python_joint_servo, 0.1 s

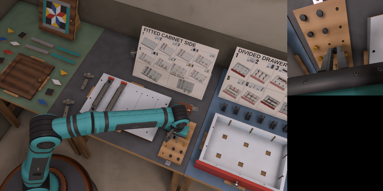R joints 67 16 86 0 77 -55, 357 -695 59, 0 0 -100, 20 98 0, 11. Camera -249 -678 1425, 51 11 -85, 21 -98 -1
arm.servo_j([1.168, 0.278, 1.509, 0.003, 1.352, -0.963])
arm.gripper.move(0.011)

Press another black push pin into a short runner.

arm.servo_j([1.086, 0.223, 1.566, 0.003, 1.350, -0.883])
arm.gripper.move(0.000)
